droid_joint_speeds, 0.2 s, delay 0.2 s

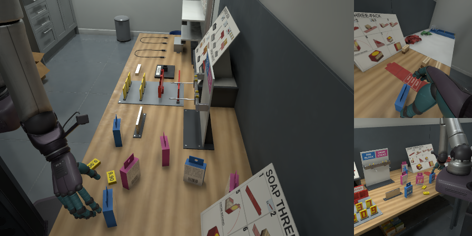R joints 46 43 -4 135 14 -42 44, 315 -318 144, 45 -5 -89, -11 -99 0, 92, tips 15 -6 124, 21 99 126, 4 102 125, -12 102 122, -28 101 104. Torso joints 821. Camera 382 -717 702, 29 72 -63, 94 -34 4

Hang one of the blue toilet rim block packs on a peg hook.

[-0.05, 0.29, 0.03, -0.18, 0.07, -0.11, 0.03, 0.20, -0.001, 0.023, -0.005, 0.000, -0.019, -0.001, 0.000, -0.007, 0.000, 0.000, 0.000, 0.000, 0.000, 0.000, 0.000, 0.000]
